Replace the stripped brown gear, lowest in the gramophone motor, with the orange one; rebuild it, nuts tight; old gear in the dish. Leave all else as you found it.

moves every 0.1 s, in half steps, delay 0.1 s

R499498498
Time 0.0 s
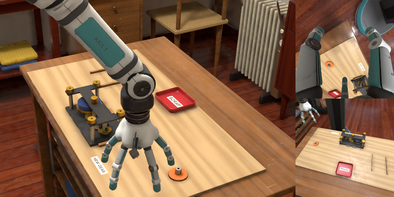C532 R493700491500600500446500584158t500410647i585472647m553573647r447573647l415472647e427561471

R491496504500512500500t500504500i496501500m498497500r502497500l504501500
R478494510500532500500t500507500i493502500m496494500r504494500l507502500
R468490516500556500500t500510500i491503500m494492500r506492500l509503500
R461488520500578500500t500510500i490503500m494492500r506492500l510503500
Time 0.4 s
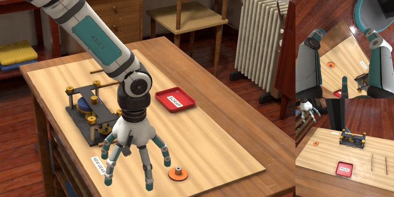C532 R491699492500600500455500589156t500414647i582473647m551570647r449570647l418473647e426561471

R458488521500592500500t500509500i490503500m494491500r506491500l510503500
R457490521500596500500t500506500i490504500m494491500r506491500l510504500
R459490519500596500500t500505500i490504500m494491500r506491500l510504500
R459490519500594500500t500505500i490504500m493491500r507491500l510504500
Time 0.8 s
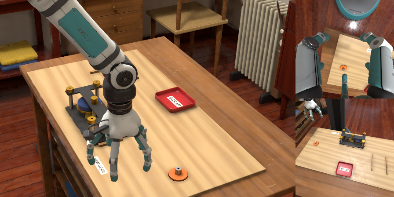C532 R481697498500600500526500597129t500426647i568478647m542558647r458558647l432478647e420558472

R459488519500594500500t500507500i490503500m493491500r507491500l510503500
R461488520502594501500t500508500i489503500m493491500r507491500l511503500
R461490520502594501500t500508500i489503500m493491500r507491500l511503500
R459490519500592500500t500508500i489503500m493491500r507491500l511503500
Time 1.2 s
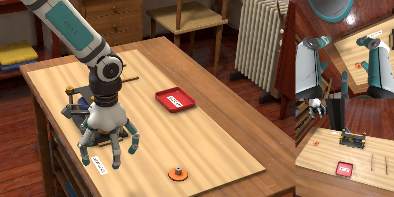C532 R474695502500600500577500564109t500433647i558481647m535548647r465548647l442481647e414555472

R459490519500592500500t500509500i489504500m493491500r507491500l511504500
R461490520500594500500t500509500i489504500m493490500r507490500l511504500
R461490520502594501500t500509500i489504500m493490500r507490500l511504500
R459490519502592501500t500509500i488504500m493490500r507490500l512504500
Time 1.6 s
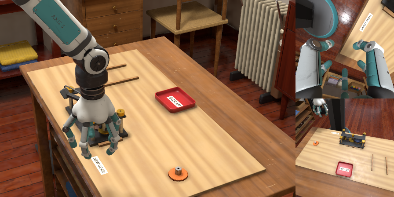C532 R464693508500600499600500491081t500445647i543486647m526537647r474537647l457486647e408553472

R460490518500592500500t500510500i488504500m493490500r507490500l512504500
R461490520500594500500t500511500i488504500m493490500r507490500l512504500
R461490520502594501500t500512499i494502499m496495499r504495499l506502499
R461490520502594501500t500512499i494502499m497495499r503495499l506502499
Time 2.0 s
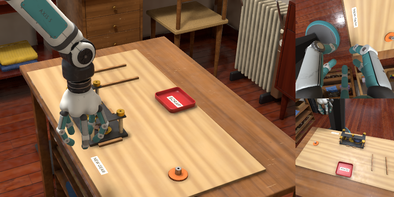C532 R456691512500600499571499429054t500457647i530490647m518525647r482525647l470490647e403552472

R460490518500594500500t500511500
R460490518500592500500t500505500i499500500m499499500r501499500l501500500
R459492519500592500500t500510496i484505493m490486493r510486493l516505493
R458494521502590501500t500501500i499500500m499500500r501500500l501500500
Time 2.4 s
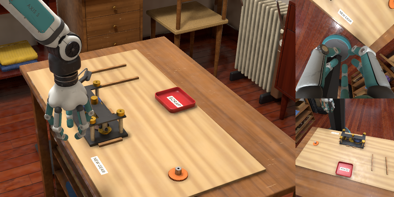C532 R447689517500600500510500400042t500469647i526492646m516522646r484522646l474491646e398550471

R463496519502570501500t500503501
R471498515500544500500t500509497i490503495m494492495r506492495l510503495
R483500508500522500500t500499501i504499502m503503502r498503502l496499502
Rt500501500i501500501m501501501r499501501l499500501
